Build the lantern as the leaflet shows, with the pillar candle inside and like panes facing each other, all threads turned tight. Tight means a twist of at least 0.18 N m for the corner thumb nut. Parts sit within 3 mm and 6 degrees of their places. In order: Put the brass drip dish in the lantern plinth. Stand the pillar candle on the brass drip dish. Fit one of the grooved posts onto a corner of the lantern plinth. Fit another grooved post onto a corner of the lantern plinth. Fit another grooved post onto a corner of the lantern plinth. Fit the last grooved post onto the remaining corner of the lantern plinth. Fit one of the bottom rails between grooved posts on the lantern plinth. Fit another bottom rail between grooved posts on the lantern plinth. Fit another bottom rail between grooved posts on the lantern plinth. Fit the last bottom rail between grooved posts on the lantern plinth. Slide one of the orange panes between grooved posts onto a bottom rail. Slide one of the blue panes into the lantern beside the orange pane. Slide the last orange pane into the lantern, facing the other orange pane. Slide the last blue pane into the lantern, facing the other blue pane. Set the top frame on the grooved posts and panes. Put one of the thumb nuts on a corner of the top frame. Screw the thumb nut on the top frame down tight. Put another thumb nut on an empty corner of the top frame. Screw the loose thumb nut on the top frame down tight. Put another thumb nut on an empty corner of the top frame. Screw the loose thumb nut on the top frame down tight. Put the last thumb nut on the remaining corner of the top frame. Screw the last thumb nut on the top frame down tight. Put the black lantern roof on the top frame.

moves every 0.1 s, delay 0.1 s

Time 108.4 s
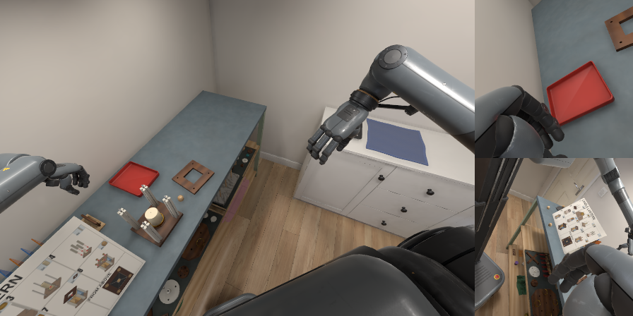C549 R567600340500600500413500450064t517506624i527587625m506587625r484587621e620562276 L355649339488598485483483403014t517468623i525438624m506437624r486436621e380573242

L487528486498515502500t500505501
L496522494499508501500
L500512498
hold
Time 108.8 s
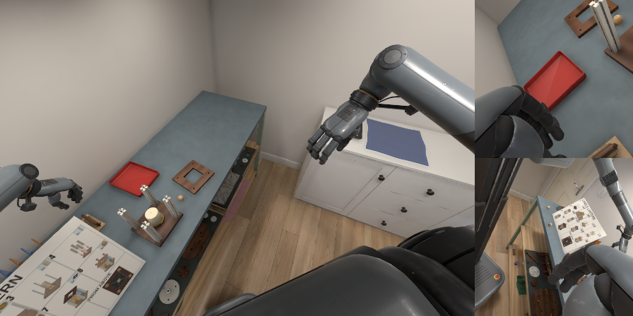C549 R567600340500600500413500450064t517506624i527587625m506587625r484587621e620562276 L348660332483597486461480410017t517470623i525436624m506436624r486436621e383577245

hold
hold
L499500500
hold
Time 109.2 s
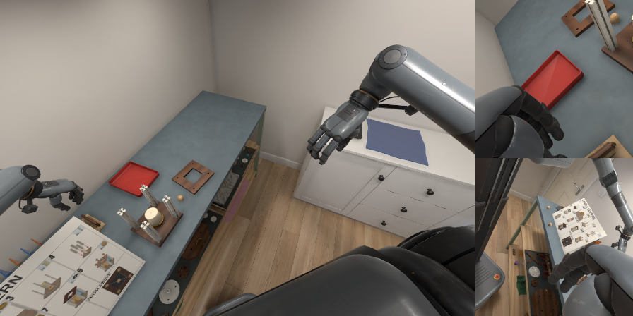C549 R567600340500600500413500450064t517506624i527587625m506587625r484587621e620562276 L348661331482597486461480410017t517470623i525436624m506436624r486436621e383577245

L500500501500501500500e499495503
Le497487505
L500499500e496483507
Le497482508
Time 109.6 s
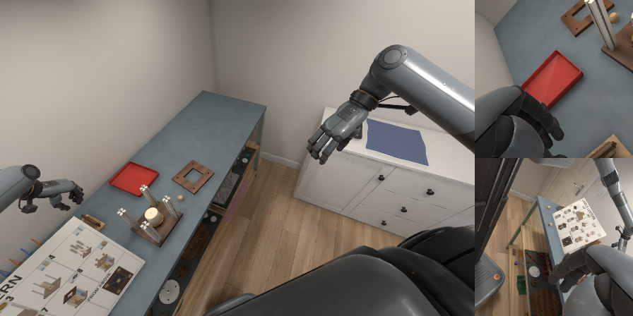C549 R567600340500600500413500450064t517506624i527587625m506587625r484587621e620562276 L347661332482597486460479411017t517470623i525436624m506436624r486436621e382575246

Le498483509
Le499485510
L501500500e500486510
Le502484511
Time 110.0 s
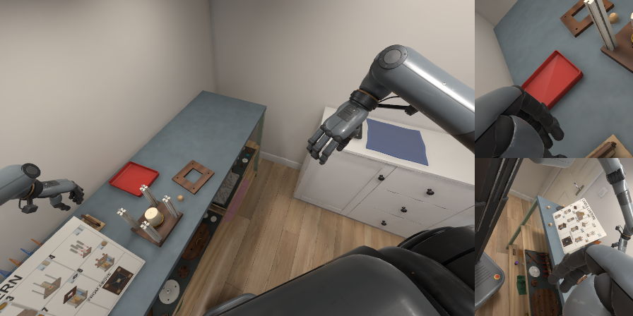C549 R567600340500600500413500450064t517506624i527587625m506587625r484587621e620562276 L347661332482597486460480411017t517470623i525436624m506436624r486436621e382567250

Le503486513
Le504488513
Le505489514
Le505491512
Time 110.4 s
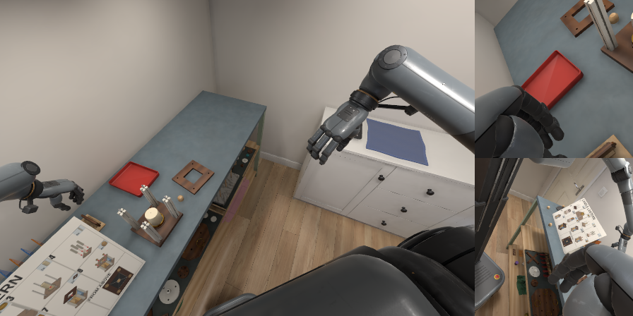C549 R567600340500600500413500450064t517506624i527587625m506587625r484587621e620562276 L347661331482597486460480410017t517470623i525436624m506436624r486436621e383560256

hold
hold
hold
R500501499
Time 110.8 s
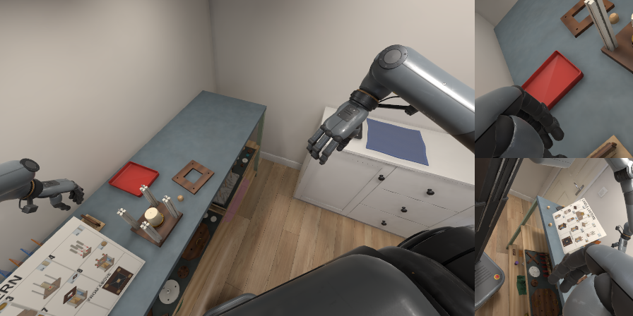C549 R567600340500600500413500450064t517506624i527587625m506587625r484587621e620562276 L347661331482597486460480410017t517470623i525436624m506436624r486436621e384559258

R500506500e500506500 L500505500e501506502
R500514500e500512500 L500514500e502514502
R500521501e500516500 L501522500e502521502
R500519501e500517500 L500519501e501519501
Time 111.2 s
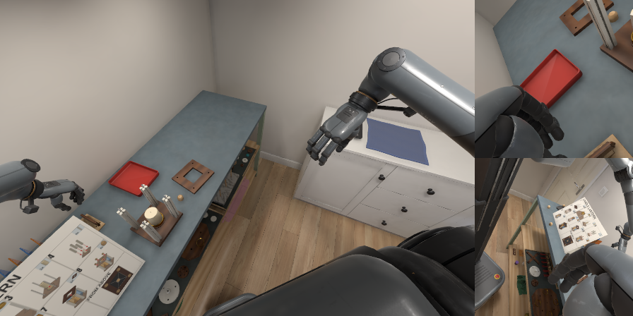C549 R567602340500600500413500450064t517506624i527587625m506587625r484587621e620564276 L347662331482597486460480410017t517470623i525436624m506436624r486436621e385562259

R500516500e500517500 L499516500e499516500
R500517499e500518500 L499517499e499518500
R500518499e500519500 L500518499e500519501
R500517500e500518500 L500517500e500518500
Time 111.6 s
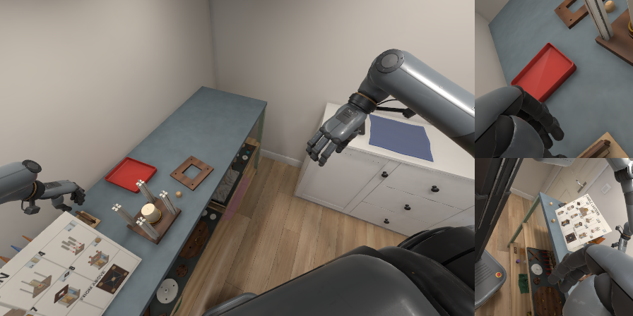C549 R567602340500600500413500450064t517506624i527587625m506587625r484587621e620564276 L347663331482597486460480410017t517470623i525436624m506436624r486436621e385561259

R500517500e500517500 L500516501e500517500
R500516500e500516500 L500516500e500516500
R500511500e500514500 L500511500e498511499
Re500509501 Le497505498
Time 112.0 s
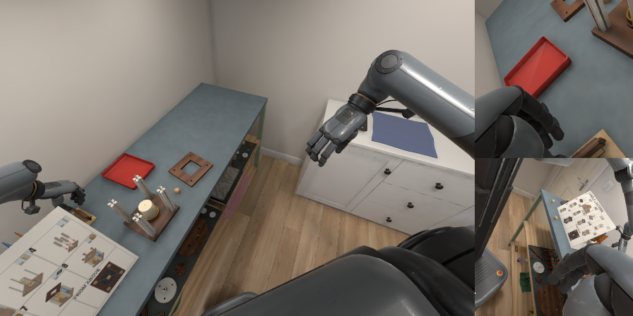C549 R567602340500600500413500450064t517506624i527587625m506587625r484587621e620563275 L347663331482597486460480410017t517470623i525436624m506436624r486436621e385561259

hold
hold
hold
hold
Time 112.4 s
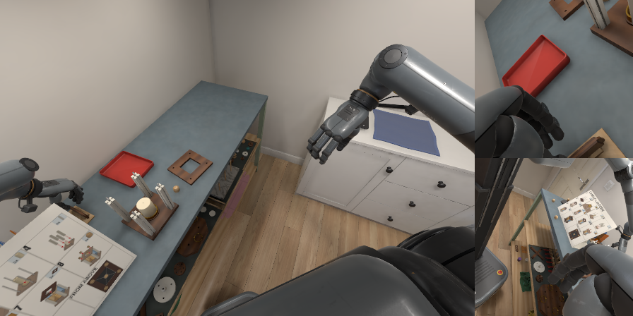C549 R567600340500600500413500450064t517506624i527587625m506587625r484587621e620562276 L347660332482597486460480410017t517470623i525436624m506436624r486436621e384559258

L498509497499499500500
L496516495
L497520495
L497520497500499500500
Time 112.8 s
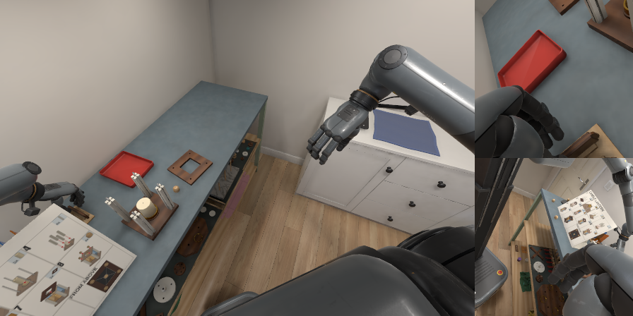C549 R567600340500600500413500450064t517506624i527587625m506587625r484587621e620562276 L346666330482597485461479410017t517470623i525436624m506436624r486436621e386564259

L499518499
L500515500
L501509500
hold
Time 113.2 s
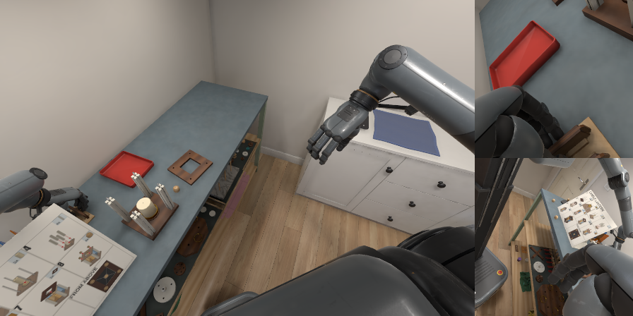C549 R567600340500600500413500450064t517506624i527587625m506587625r484587621e620562276 L346672330482597484462479410017t517470623i525436624m506436624r486436621e389570261

hold
hold
hold
Lt500498500i500502500m500502500r500503500
Lt500495500i500504500m500504500r501506500
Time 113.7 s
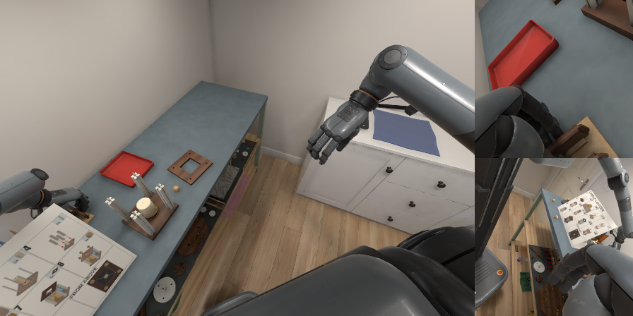C549 R567600340500600500413500450064t517506624i527587625m506587625r484587621e620562276 L346672330482597485462479410017t517470623i525436624m506436624r486436621e389571261

Li500504500m500504500
Lt500496500i500505500m500505500r501506500
Lt500496500i500499500m500505500r501506500
Li500499500m500505500r501506500
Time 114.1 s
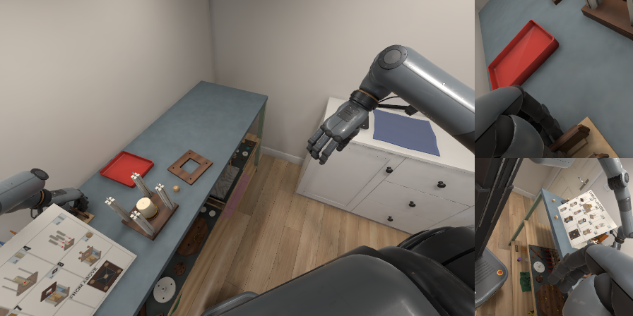C549 R567600340500600500413500450064t517506624i527587625m506587625r484587621e620562276 L346672330482597485462479410009t517466623i525439625m506440624r486442621e389571261

Lt500499500i500503500m500500499r500502499
Lt500495498i500505499m500500499r500503499
Lt501490497i499507498m500501499
Lt501489496i499507497m500502499r500502499
